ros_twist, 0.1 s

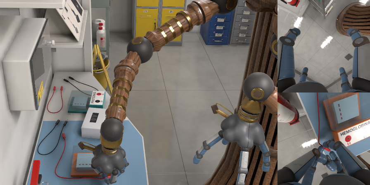R 702 144 55, 2 -24 -97, -98 -20 2, 0, tips 0 35 122, 11 -2 178, 0 44 179, -10 -2 178. L 372 456 317, 9 -5 -99, -31 -95 3, 195, tips 0 110 179, 110 0 179, 0 -110 179, -110 0 179. Base. Camera 948 1250 1127, -27 -81 -52, -96 29 3

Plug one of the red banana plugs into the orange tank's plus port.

right_twist: {linear: {x: -0.021, y: -0.012, z: 0.093}, angular: {x: 0.35, y: -0.37, z: 0.25}}
right_gripper: {position: 0.000}
right_thumb: {thumb_x: 0.000, thumb_y: 0.000, thumb_z: 0.000}
right_index: {index_x: 0.000, index_y: 0.000, index_z: 0.000}
right_middle: {middle_x: 0.000, middle_y: 0.000, middle_z: 0.000}
right_ring: {ring_x: 0.000, ring_y: 0.000, ring_z: 0.000}
left_twist: {linear: {x: 0.000, y: 0.000, z: 0.000}, angular: {x: 0.00, y: 0.00, z: 0.00}}
left_gripper: {position: 0.195}
left_thumb: {thumb_x: 0.000, thumb_y: 0.000, thumb_z: 0.000}
left_index: {index_x: 0.000, index_y: 0.000, index_z: 0.000}
left_middle: {middle_x: 0.000, middle_y: 0.000, middle_z: 0.000}
left_ring: {ring_x: 0.000, ring_y: 0.000, ring_z: 0.000}
cmd_vel: {linear: {x: 0.000, y: 0.000}, angular: {z: 0.00}}
